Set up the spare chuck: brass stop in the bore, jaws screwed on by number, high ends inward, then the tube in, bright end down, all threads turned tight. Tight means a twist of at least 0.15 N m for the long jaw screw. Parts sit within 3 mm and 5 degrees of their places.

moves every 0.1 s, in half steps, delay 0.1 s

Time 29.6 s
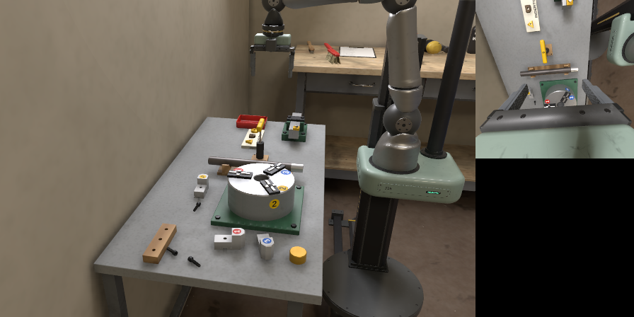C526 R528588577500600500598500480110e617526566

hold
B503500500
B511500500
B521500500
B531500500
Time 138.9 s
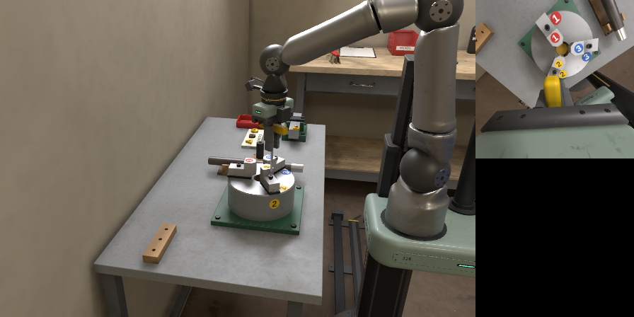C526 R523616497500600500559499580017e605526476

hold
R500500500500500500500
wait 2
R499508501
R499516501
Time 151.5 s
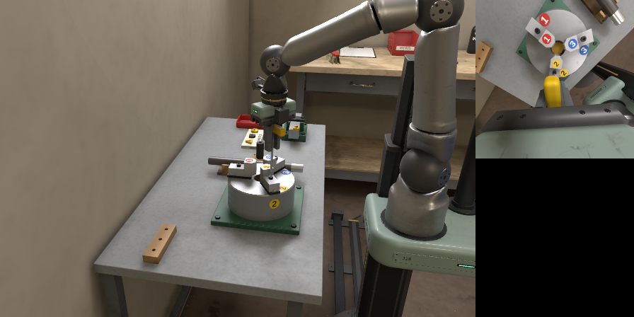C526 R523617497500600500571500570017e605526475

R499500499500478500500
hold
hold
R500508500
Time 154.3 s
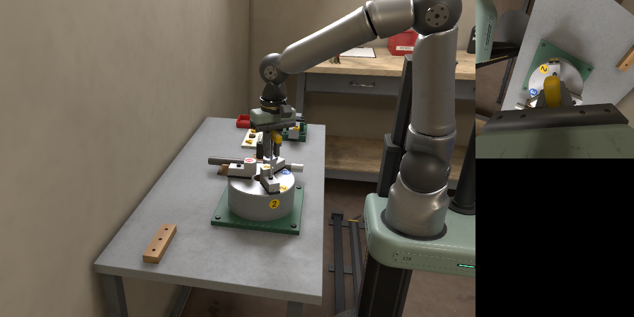C526 R523622496500600499401500485017e600526468

R500500500501608501500e495504477
R499500501499608501500
R499502501500608500500
R500502500503608500500
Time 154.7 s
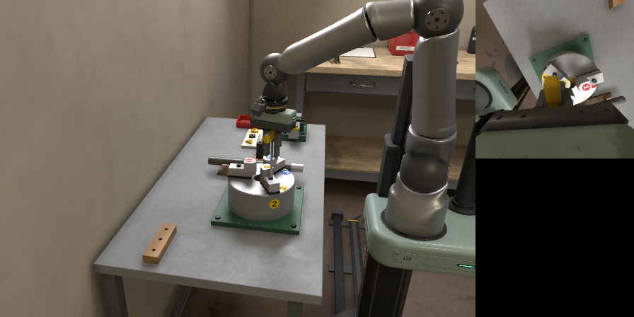C526 R523622497500600499429500571017e598528461

R500500500503598500500
R500500500500560500500
R499500501500522500500
hold
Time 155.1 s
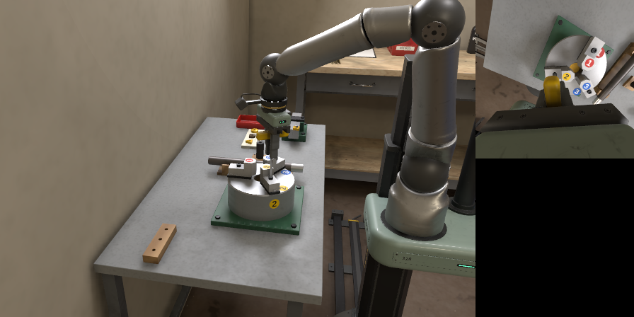C526 R523622496500600500468500595017e595530453

R500500500501504501500
hold
hold
R499500501500496500500
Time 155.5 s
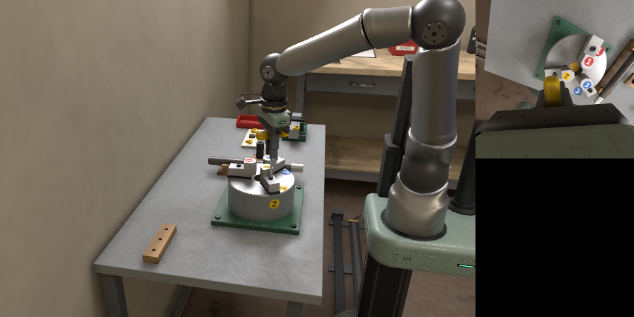C526 R523622496500600500469500595017e595530453

R500496500500490500500
R500486500501486501500
R500478500501480501500
R500470500500446500500
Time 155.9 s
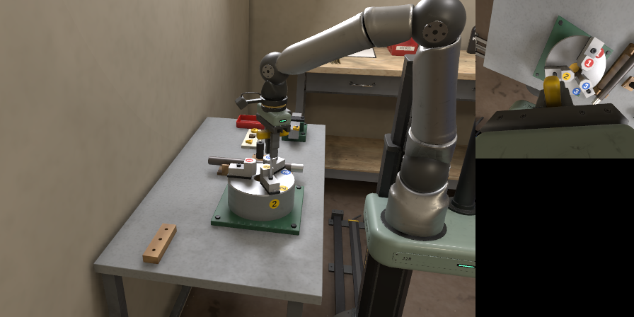C526 R523619496499600501459499591017e598529455

R499466501499408499500
R500478506499394499500
R503492509500392500500
R505498517500392500500
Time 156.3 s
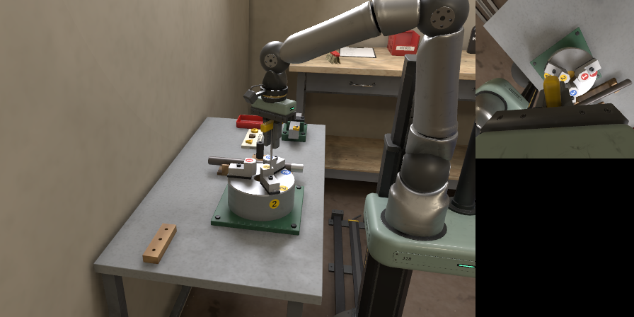C526 R523614497500600500412500547017e604526470

R506500527500392500500
R505500534500390500500
R509500541500390500500
R509500544501392499500
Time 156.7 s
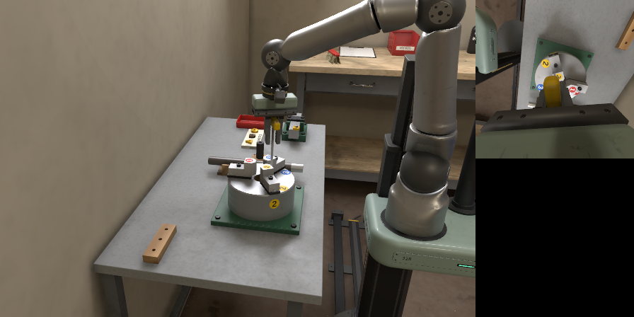C526 R524614504499600499406499466017e604526473

R510500546501392499500
R511500547500390500500
R510500548500390500500
R509500547500390500500
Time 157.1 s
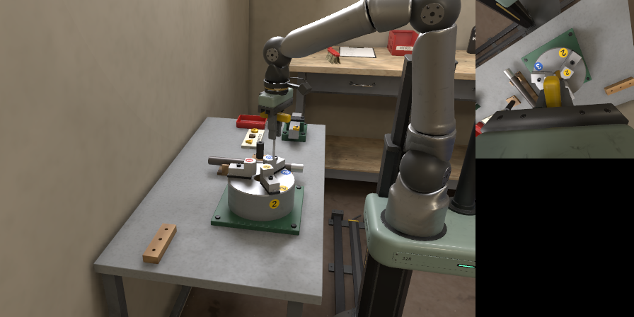C526 R527614515500600499472500404017e601526473

R507500543500390500500
R507500537500390500500
R506500530500392500500
R504502521501392501500
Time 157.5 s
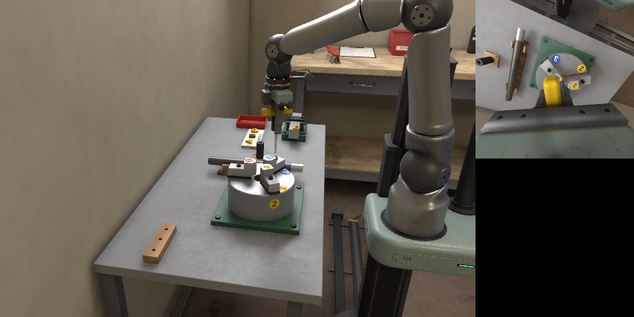C526 R528614523501600499544499410017e598527474

R502504514501390501500
R501506507500390500500
R499506501500390500500
R499504499500390500500
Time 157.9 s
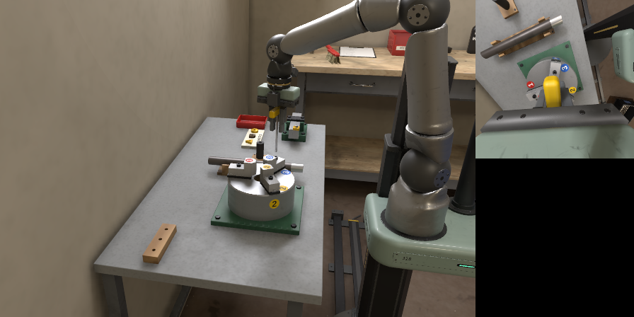C526 R529616526500600500599500483017e598527476

R500502500500400500500
R501500501500438500500
R500498500500478500500
hold
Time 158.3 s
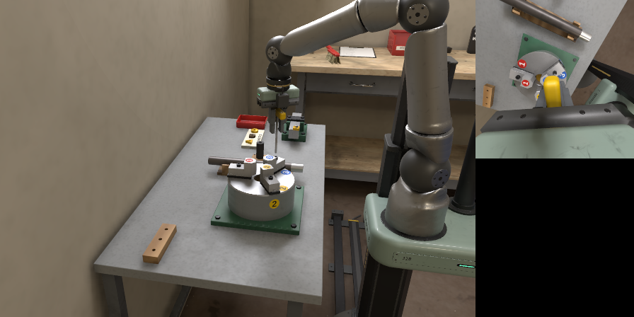C526 R529616526500600500595500531017e598527477

R500500500500500500500
R500502500
R500508500500498500500
R501516499500496500500
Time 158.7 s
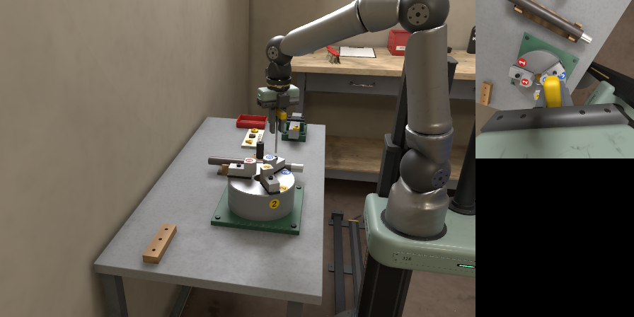C526 R529617526500600500595500532017e598527476

R501520499
R500518500501506501500
R500510500500548500500
R500504500500592500500
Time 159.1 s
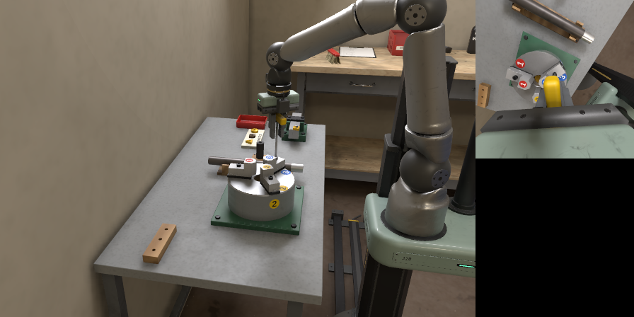C526 R529620526500600500598500518017e596527476

R500502500501612499500
R500500500500616500500e486504483
R500500500500616500500
R501500499500616500500
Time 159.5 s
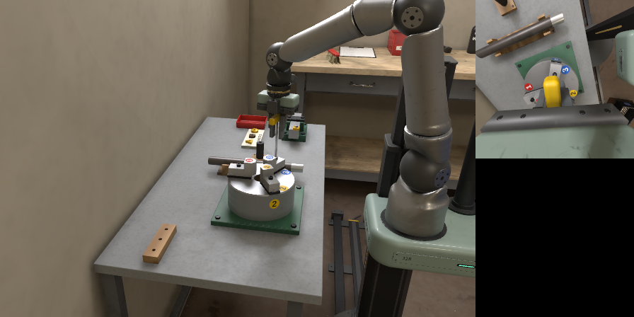C526 R529620525501600500569500428017e594528473

R501500499500616500500
R500500500500614500500
R499500499499614499500
R499500499499616499500e470512465
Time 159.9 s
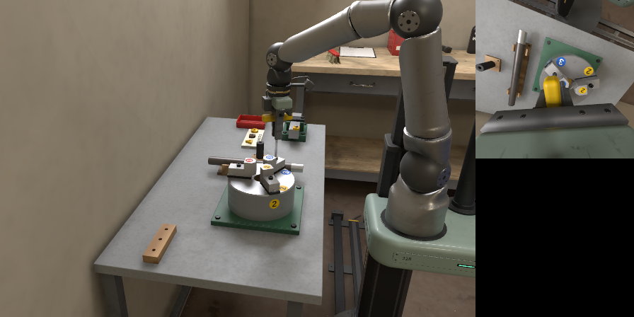C526 R529620525501600500499500400017e591529469

R500502497500616500500
R500502497500616500500e459520451
R499502499500616500500
R499502499500614497500
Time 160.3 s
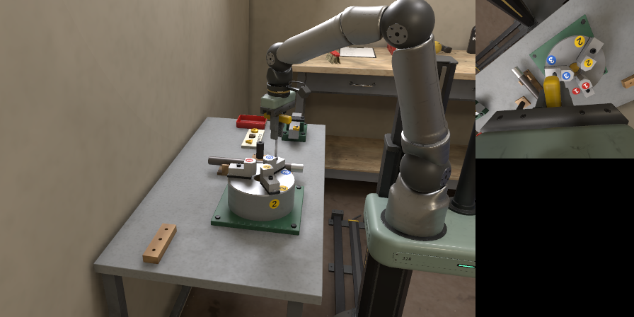C526 R529620525500600499422500438017e582533458

R500502500500614500500
R500500500500616500500e442544447
R500500500500616500500
R500502500501614499500
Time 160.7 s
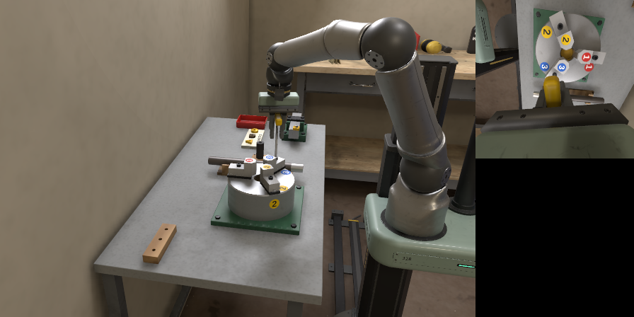C526 R529620525500600499402500522017e569542447

R500502500501614499500e439560459
R500502500500616500500
R500502500500616500500e440564471
R501502501500614500500
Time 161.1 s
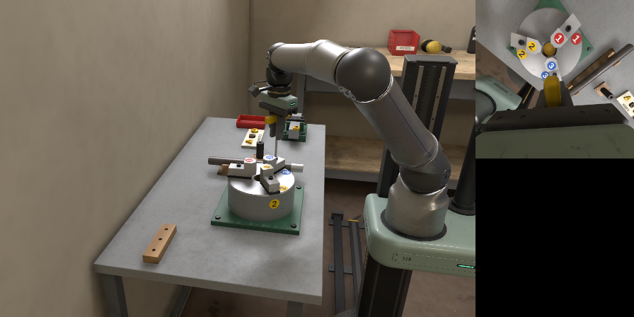C526 R528620525499600500456500590017e556556439

R501502501500614497500
R501502501501608499500e454562489
R501502501501566499500
R501502501500522497500
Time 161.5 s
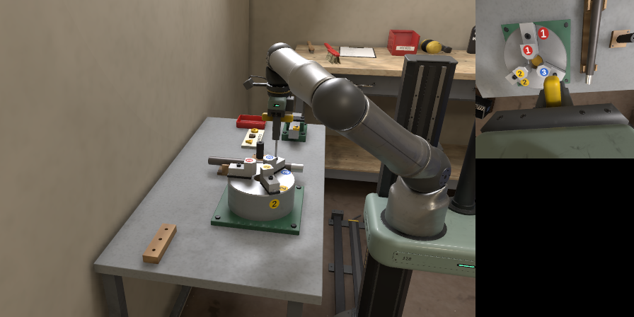C526 R528621525499600501526500597017e547567437

hold
hold
R503484500501488499500
R501468499501472499500
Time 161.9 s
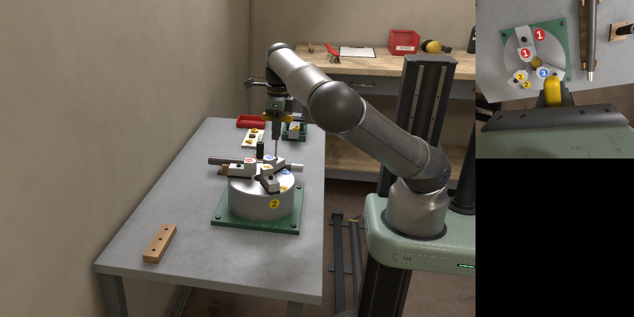C526 R528619525500600500524500597017e548566437

R501474499500438500500e530460505
R500492500499404501500e541448511
R500500500500390500500
R500498500500388500500
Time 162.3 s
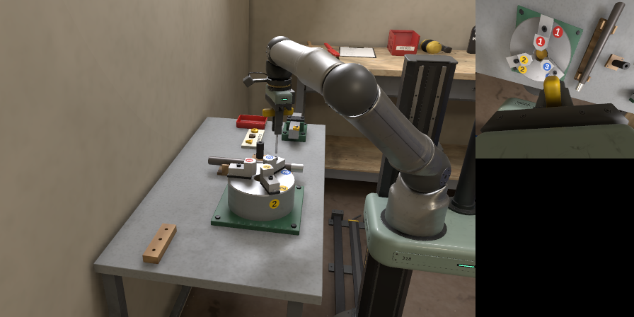C526 R529616525500600500461500592017e557555439

R500498500500386500500
R500500500500386500500e557444531
R500500500500388500500
R500498500500388500500
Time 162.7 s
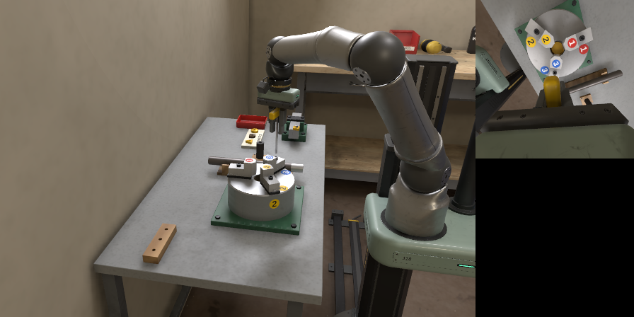C526 R529616525500600500402500519017e570542446

R500498500500388500500e559454546
R500500500500388500500
R500500500500386500500
R503498500500386500500e552470555
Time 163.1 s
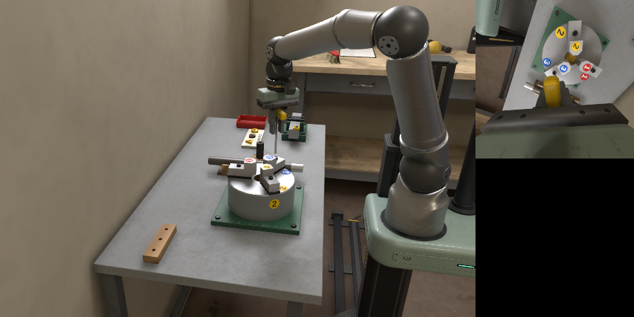C526 R529616525500600500416500445017e583533458

R500498500500388500500
R500500500500388500500
R501500501500388500500
R500500500500386500500
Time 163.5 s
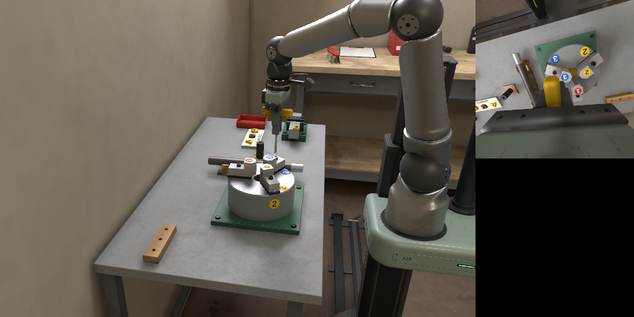C526 R529616525500600500487500401017e593528469

R500498500500386500500
R500498500500388500500
R500500500500388500500
R500500500500386500500
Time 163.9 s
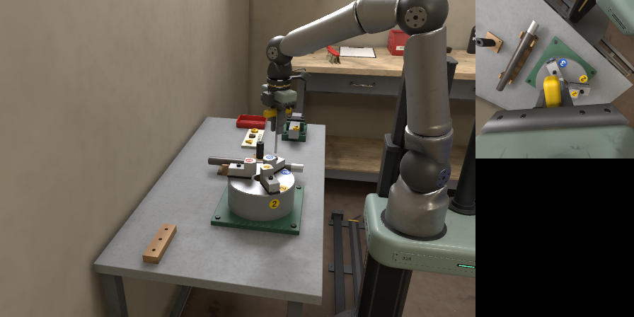C526 R529616525500600500576500434017e596527474

R500500500500386500500
R500500500500388500500
R499500501500386500500
R499500501500394500500
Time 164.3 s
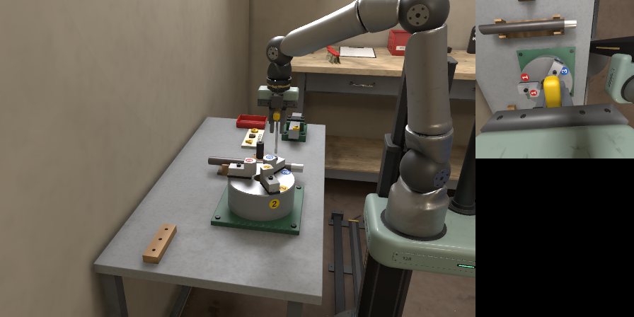C526 R529616525500600500600500505017e598527476

R500500500500436500500
R500498500500478500500
hold
R500500500
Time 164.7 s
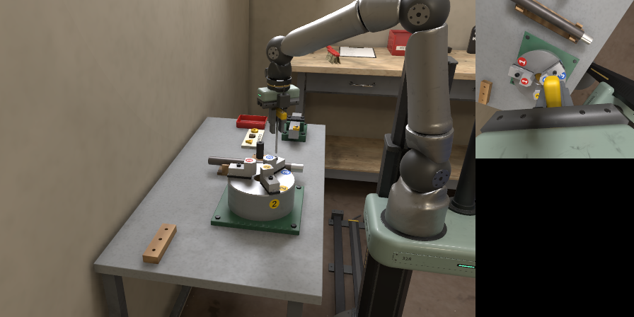C526 R528616526500600500594500533017e598527476

hold
R500508500
R500516500501500501500
R500520500
R500518500500508500500
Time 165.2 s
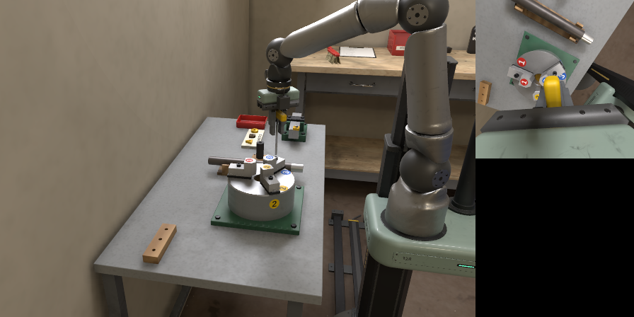C526 R529619526500600501594500533017e597527476

R499512501500548500500
R501504501500592500500e486502485
R500500500500612500500
R500500500501616499500
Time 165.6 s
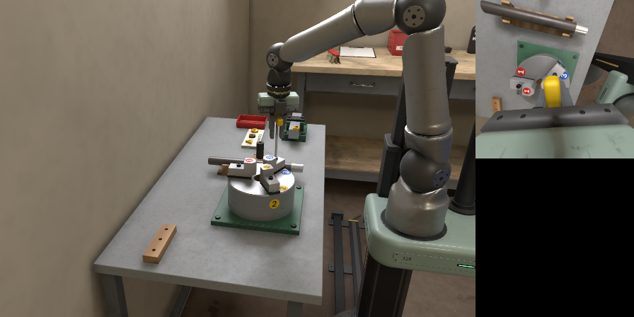C526 R529621526500600501599500486017e594528474

R501500499501616499500
R501500499500616500500
R501500499500614500500
R501500499500614500500e474510470
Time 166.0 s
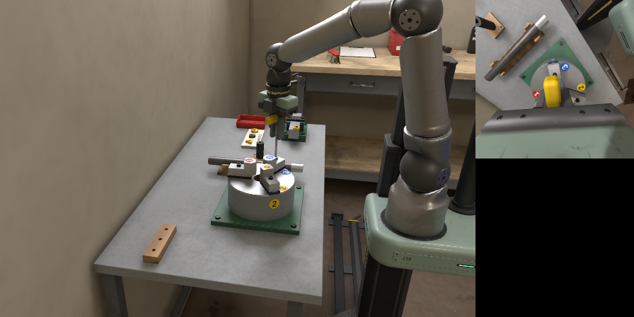C526 R529621526501600500542500409017e592528470

R501500499500616500500
R499500499499616499500
R499500499499614499500
R499500499501614499500e452528446
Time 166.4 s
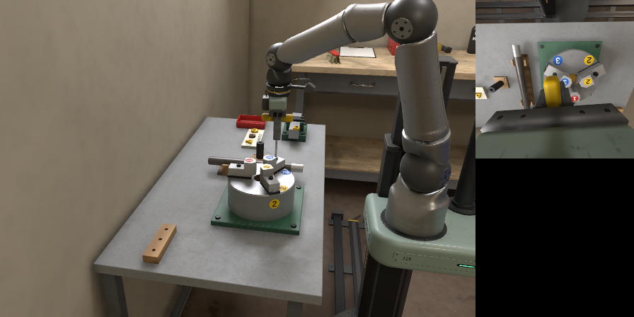C526 R529621525501600499466499406017e584532461

R501500499501616499500
R500500500501616499500e442540445
R500500500500616500500
R500502500501614499500e441550452
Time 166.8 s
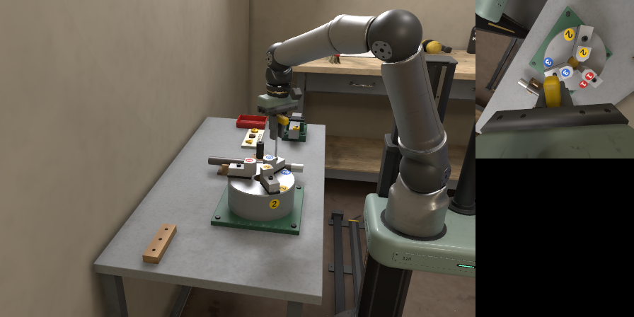C526 R529621525500600499406500467017e572540450

R500502500501614499500
R500502500501614499500e440558460
R500502500500614500500
R499502501500616500500e443564471
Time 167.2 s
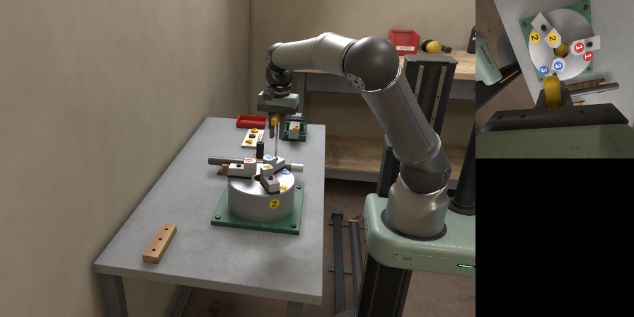C526 R528621525499600499415500552017e559552441

R499502501501616499500
R500502503501616499500
R501502501500616500500e452564487
R501502501501606499500
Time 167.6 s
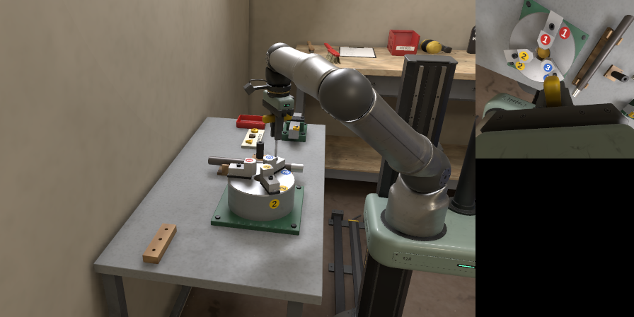C526 R528621525499600500487500599017e548566437

R501502501501564499500
R501502501501522499500
hold
hold
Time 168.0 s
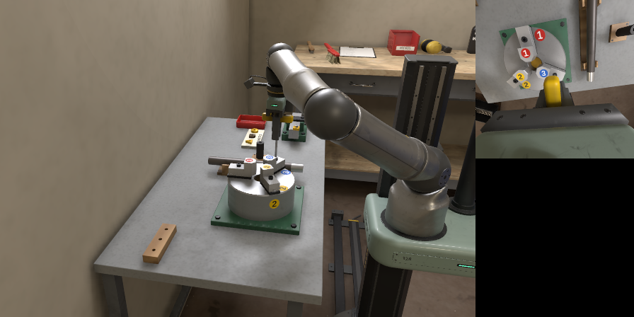C526 R528621525499600500527500596017e545571437

R501484501500490500500
R501468501500472500500e514478503
R501474499500436500500e525462504
R499492499500404500500e541446505
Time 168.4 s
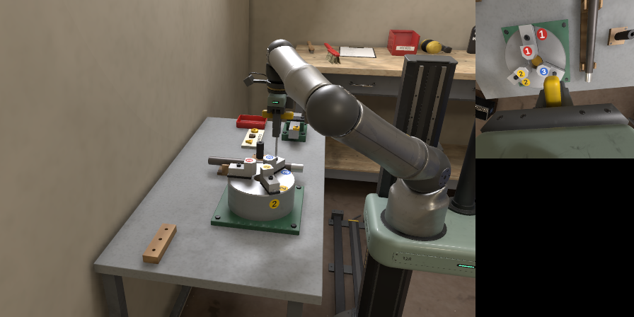C526 R528617526499600500511500599017e548566437

R499500499500390500500e549438511
R501500499500388500500
R501498499500388500500e553440521
R501498499500386500500
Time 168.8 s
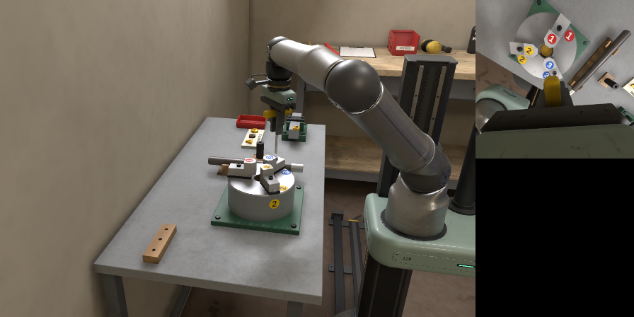C526 R529616525499600499434500575017e559552441

R500498500500386500500
R501498501500388500500e557446537
R500500500500388500500
R501500499500386500500e557454546
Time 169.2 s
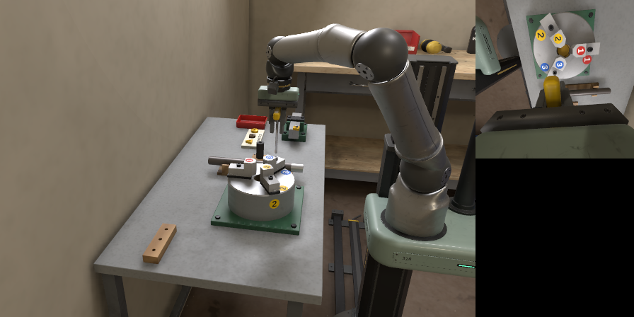C526 R529616525500600499400500497017e573540449

R503498500500386500500
R500500500500386500500
R500500500500388500500e551470554
R500498503500388500500
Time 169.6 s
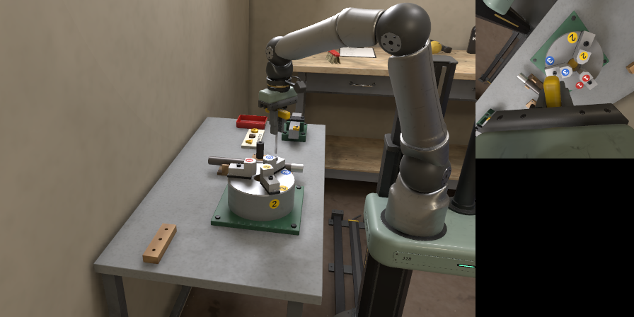C526 R529617525501600499438500421017e585531460

R501498501500388500500
R501498501500388500500
R500500500500386500500
R499500501500386500500
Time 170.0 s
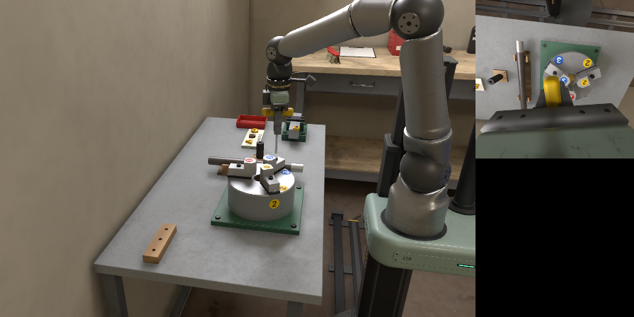C526 R529616525501600500531500405017e594528470

R499500501500388500500
R499500501500388500500
R500500500500388500500
R500500500500386500500
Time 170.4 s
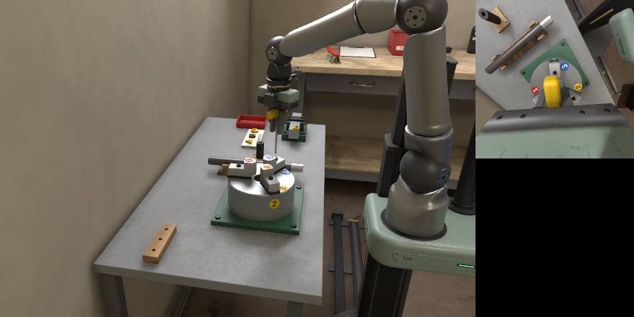C526 R529616526501600501588500452017e597527474

R500500500500386500500
R499500501500394500500
R500498500500436500500
R500498500500478500500
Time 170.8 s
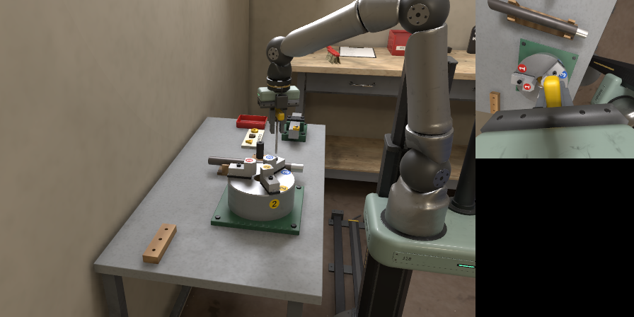C526 R529616526500600501596500530017e598527476

hold
hold
R499510499
R499520499
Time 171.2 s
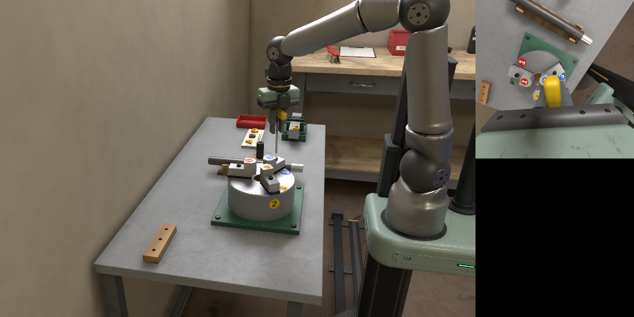C526 R529617526500600501594500534017e598527476

R500522500
R501518501501508501500
R500510500501550501500e489504488
R500504500500594500500
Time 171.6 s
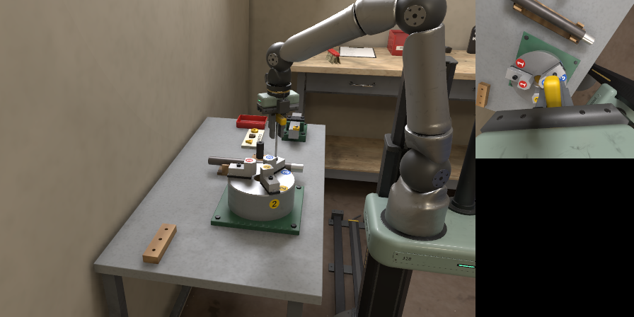C526 R529621526499600501596500526017e595527475

R500502500500612500500
R501502499500616500500
R501502499500616500500
R501502499500616500500
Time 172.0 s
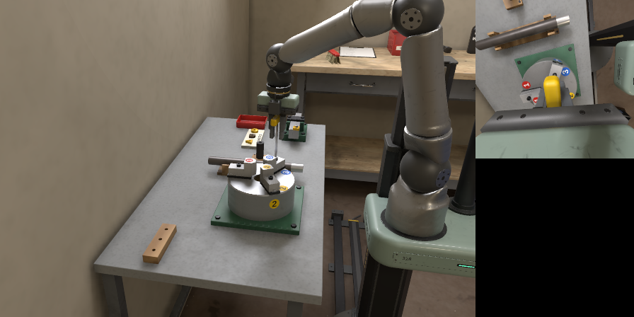C526 R529621526501600501577500436017e593528471

R500502497500616500500e471510467
R500502497500616500500
R500502497501616499500
R499502499500616500500e455522452
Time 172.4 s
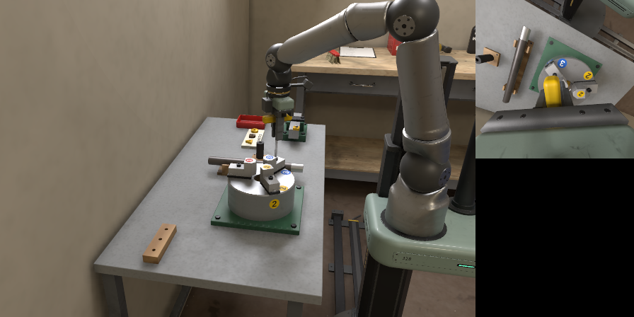C526 R529621525501600500510500401017e587531464

R499502499499616499500
R499502499500616500500e444536446
R499502499500616500500
R499502499501616499500
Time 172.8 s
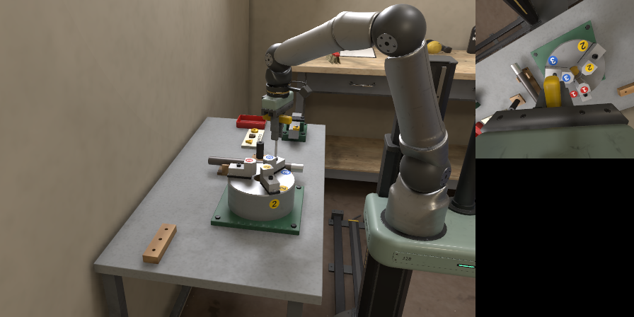C526 R529621525501600499429499429017e575538452

R499502499501616499500e439552450
R499502499500616500500
R500502500500616500500e439558461
R500502500500616500500
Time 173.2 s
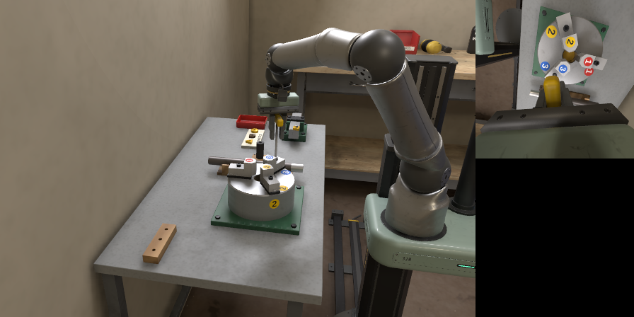C526 R529621525499600499401500511017e562549443

R499502501500616500500e443564471
R499502501500614500500
R499502501500616497500
R499502501501616499500e451566486
